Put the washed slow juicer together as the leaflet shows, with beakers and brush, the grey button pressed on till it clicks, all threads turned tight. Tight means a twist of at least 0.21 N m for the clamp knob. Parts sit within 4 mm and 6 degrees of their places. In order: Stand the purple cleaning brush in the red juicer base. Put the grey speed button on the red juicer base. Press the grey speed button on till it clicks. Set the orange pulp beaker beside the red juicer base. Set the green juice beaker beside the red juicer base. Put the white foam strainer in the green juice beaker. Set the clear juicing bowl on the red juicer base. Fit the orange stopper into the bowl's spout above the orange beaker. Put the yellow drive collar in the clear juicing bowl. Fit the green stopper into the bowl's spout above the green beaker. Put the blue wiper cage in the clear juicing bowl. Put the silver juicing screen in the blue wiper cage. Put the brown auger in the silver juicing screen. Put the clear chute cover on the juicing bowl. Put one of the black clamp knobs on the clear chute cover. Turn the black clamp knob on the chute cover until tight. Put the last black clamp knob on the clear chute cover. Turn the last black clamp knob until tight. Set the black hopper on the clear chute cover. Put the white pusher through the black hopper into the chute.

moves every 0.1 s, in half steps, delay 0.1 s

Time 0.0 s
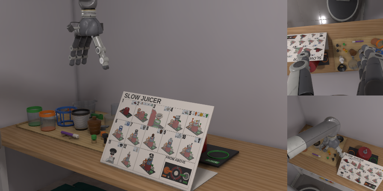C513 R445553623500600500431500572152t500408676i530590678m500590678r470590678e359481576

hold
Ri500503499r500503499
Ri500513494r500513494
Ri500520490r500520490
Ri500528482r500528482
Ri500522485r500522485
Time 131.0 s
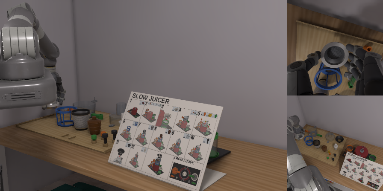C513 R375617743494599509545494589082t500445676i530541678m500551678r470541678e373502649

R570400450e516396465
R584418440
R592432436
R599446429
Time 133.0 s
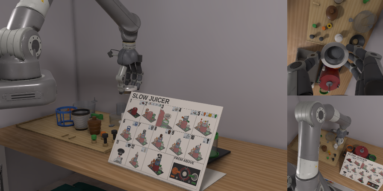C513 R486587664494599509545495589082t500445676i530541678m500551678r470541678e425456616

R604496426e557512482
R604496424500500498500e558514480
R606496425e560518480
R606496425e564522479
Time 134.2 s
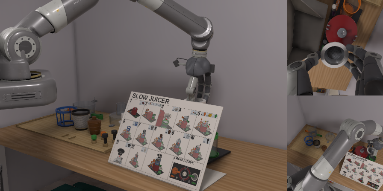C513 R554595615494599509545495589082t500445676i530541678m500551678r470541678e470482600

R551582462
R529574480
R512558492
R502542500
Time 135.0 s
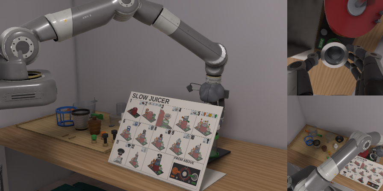C513 R562615609495599509545494589082t500445676i530541678m500551678r470541678e480498596

hold
R500500500
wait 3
R500502502
R500506502502500500500
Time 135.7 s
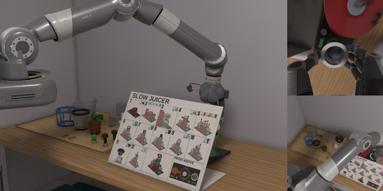C513 R562615610495599509545494589082t500445676i530541678m500551678r470541678e480498597

R500508502
R500508500
R500510500
R500510498
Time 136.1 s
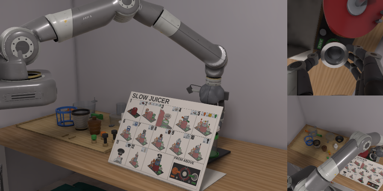C513 R562618610495599510545493589082t500445676i530541678m500551678r470541678e481499596

R500510498
R500508500
R500508500
R500508500
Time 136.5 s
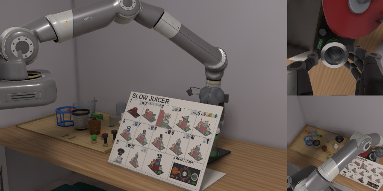C513 R562620610495599510545493589082t500445676i530541678m500551678r470541678e481500596

R500510498
R500510498
R500508500
hold
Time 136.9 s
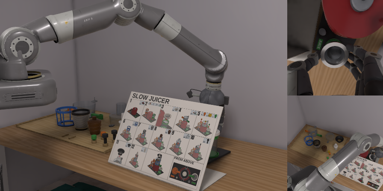C513 R562622610495599510545494589082t500445676i530541678m500551678r470541678e482502596

hold
Rt500508500i500497500m500492500r500497500
Rt500499500i500499500m500499500r500499500
Rt500498500i500502500m500501500r500502500
Rt500498500i500503500m500503500r500503500
Rt500497500i500504500m500504500r500505500
Rt500493500i500512500m500508500r500512500
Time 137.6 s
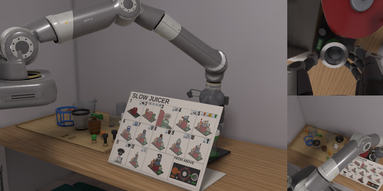C513 R562622610495599510545494589087t500442676i530543678m500553678r470543678e482502596

Rt500491500i500517500m500509500r500517500
Rt500495500m500505500
Rt500499500
Rt500502500
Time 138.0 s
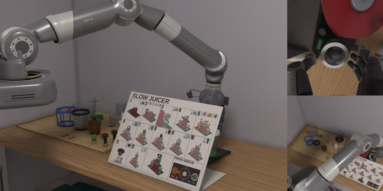C513 R562622610495599510545493589102t500436676i530559678m500561679r470559678e482502596

hold
Rt500501500
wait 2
R500488500t500492500i500508500m500508499r500508500
R498474500t500483500i500517500m500516499r500517500
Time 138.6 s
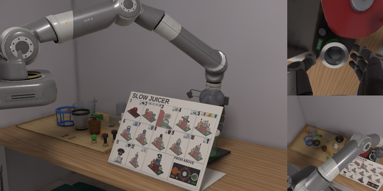C513 R563620610495599510545493589106t500434676i530564678m500564678r470564678e481501596

R498454500t500479500i500522500m500517500r500522500e489472506
R498440502m500514500e482464506
R489430514500498500500t500490500m500510500e476454509
R474432527500496500500t500495500
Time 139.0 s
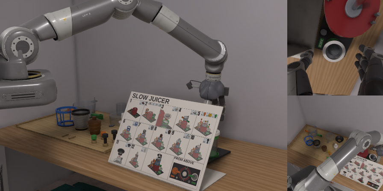C513 R561609611495599510545493589141t500416676i530583678m500581678r470583678e478493597

R450444551498492500500
R429462573498488500500t500499500
R418480585497482497500
R415494590497478497500
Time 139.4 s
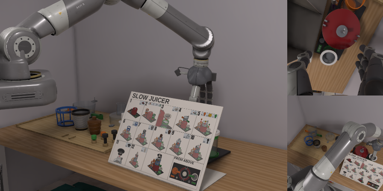C513 R547600625496600509536493593146t500414676i530583678m500584678r470583678e466480604

R413502592497474497500e443470547
R413506590497470495500e443474547
R411506591497468495500e444478541
R411506589497470495500e445482537
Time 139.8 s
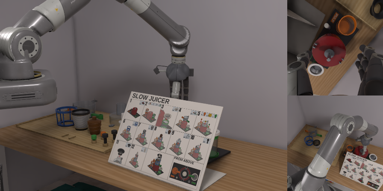C513 R528601645498600506515495599146t500414676i530583678m500584678r470583678e454474614

R413506590499470496500e445486537
R411506591499470496500
R411506589499470494500
R413506590499470494500
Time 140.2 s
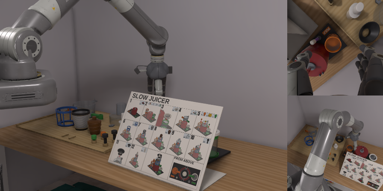C513 R506602668502600505488496599146t500414676i530583678m500584678r470583678e442471622

R413506590499470494500
R413506590499470494500
R411506589501470494500
R411506589501470496500e450510534
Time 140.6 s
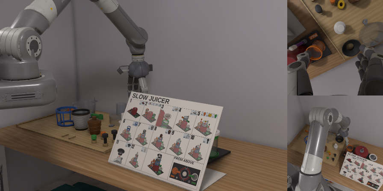C513 R489603685505600505468497595146t500414676i530583678m500584678r470583678e431471629

R414508588501470494500e450516534
R413508590501470494500e452516531
R413506590503470495500e455518529
R413504590503468495500e455522529
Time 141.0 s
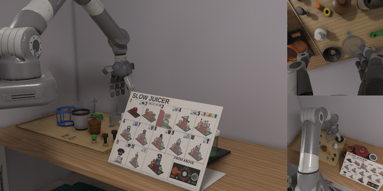C513 R470605705508599507447498585146t500414676i530583678m500584678r470583678e420475636

R412506587503468495500e457526528
R411506589503470495500e459530528
R416506588505470495500e461532528
R414506588505470495500
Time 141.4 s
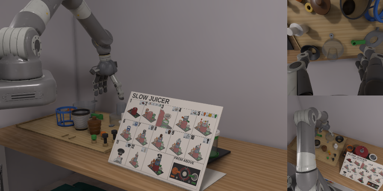C513 R451606725510599511428499570146t500414676i530583678m500584678r470583678e411482643

R414506588505472495500
R411506589505472497500
R413506590505476497500
R416508588505482497500
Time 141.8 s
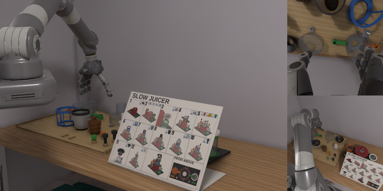C513 R431608745510598516416500554146t500414676i530583678m500584678r470583678e403494649

R422512579504486499500
R432516569502490498500
R452522551
R470528534
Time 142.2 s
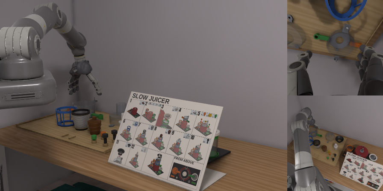C513 R416612760510598517412501547146t500414676i530583678m500584678r470583678e398513655

R486528517
R496524507
R500514502
hold
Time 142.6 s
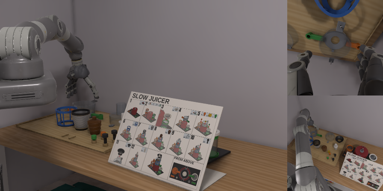C513 R414617762510598518412501547146t500414676i530583678m500584678r470583678e398521656

R500500500
hold
hold
hold
R500506498
